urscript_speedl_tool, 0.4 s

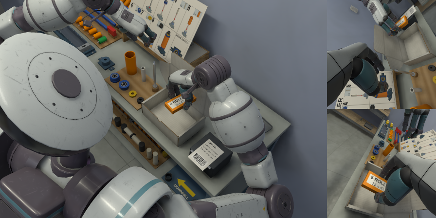R 59 848 699, 1 100 -1, -57 1 82, 45, tips 20 25 153, 30 90 154, 6 91 154. L -92 756 927, 19 91 37, -89 0 45, 36, tips 21 -30 153, 30 -86 154, 6 -86 154. Base. Camera 1895, 0 79 61, 100 0 0

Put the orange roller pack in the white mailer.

speedl(in_tool([-0.015, 0.080, 0.192, 0.00, 0.00, 0.00]), a=5) # right
rq_move(190) # right
set_thumb([0.000, 0.000, 0.000]) # right
set_index([0.000, 0.000, 0.000]) # right
set_middle([0.000, 0.000, 0.000]) # right
speedl(in_tool([0.000, 0.000, 0.000, 0.00, 0.00, 0.00]), a=5) # left
rq_move(178) # left
set_thumb([0.000, 0.000, 0.000]) # left
set_index([0.000, 0.000, 0.000]) # left
set_middle([0.000, 0.000, 0.000]) # left
set_base([0.000, 0.000, 0.000])
